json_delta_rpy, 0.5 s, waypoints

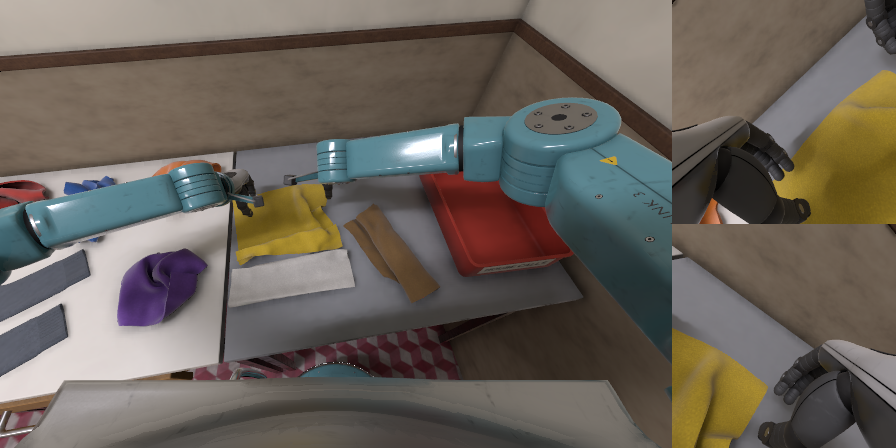R 576 16 53, 3 4 -100, 100 -5 3, 33, tips 15 23 124, 21 71 125, 4 71 125. L 531 213 44, 4 -4 -100, -99 -11 -3, 33, tips 15 -22 124, 21 -71 126, 4 -71 125. Base. Head 0 57. Camera 143 0 554, 54 0 -84, 0 -100 0

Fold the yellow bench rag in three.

{"right": {"position": {"x": 5.7, "y": 10.0, "z": -7.7}, "rotation": {"roll": -0.5, "pitch": -0.1, "yaw": -0.5}, "thumb": {"thumb_x": 0.3, "thumb_y": -0.8, "thumb_z": 0.1}, "index": {"index_x": 0.0, "index_y": 0.5, "index_z": 0.2}, "middle": {"middle_x": 0.0, "middle_y": -0.1, "middle_z": 0.0}}, "left": {"position": {"x": -9.6, "y": 3.7, "z": -2.6}, "rotation": {"roll": 0.0, "pitch": 0.0, "yaw": 4.6}, "thumb": {"thumb_x": -0.1, "thumb_y": -0.3, "thumb_z": 0.0}, "index": {"index_x": 0.0, "index_y": 0.2, "index_z": 0.0}, "middle": {"middle_x": 0.0, "middle_y": -0.1, "middle_z": 0.0}}, "base": {"forward": -0.2, "left": 0.1, "turn_left": 0.0}}
